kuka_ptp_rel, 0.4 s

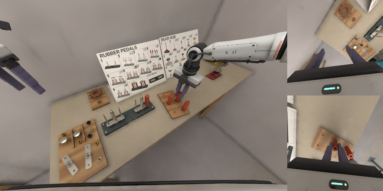R joints 109 33 -126 84 -70 68 -87, 529 -221 68, 0 0 -100, -77 -64 0, 22. L joints -35 114 41 91 110 -94 3, 433 453 228, 0 0 -100, -22 -97 0, 92. Torso joints 380. Base. Head -1 48. Camera 149 -1 497, 67 -1 -75, -2 -100 0

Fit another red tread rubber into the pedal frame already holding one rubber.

R: PTP_REL {A1 1.39, A2 0.33, A3 0.63, A4 0.42, A5 0.58, A6 1.53, A7 0.03}
R: GRIP(0.1)
L: PTP_REL {A1 0.06, A2 -0.07, A3 -0.01, A4 0.06, A5 -0.03, A6 -0.03, A7 0.01}
